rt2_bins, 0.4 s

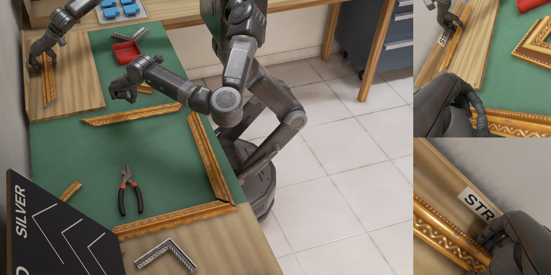R 699 -194 32, 2 -10 -99, 100 2 1, 40, tips 15 15 124, 20 69 127, 4 69 126, -13 66 122, -28 87 110. L 432 171 72, 0 0 -100, -57 82 -1, 0, tips 17 -39 106, 19 -51 107, 7 -44 68, -10 -42 60, -22 -40 55. Base. Camera 551 1482 1109, -22 -70 -69, -95 30 0

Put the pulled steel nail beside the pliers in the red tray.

0 128 126 128 128 128 128 189 128 128 128 128 128 128 128 128 128 128 128 128 128 128 128 128 128 128 128 128 128 255 128 128 128 128 128 128 128 128 128 128 128 128 128 128 128 128 128 128
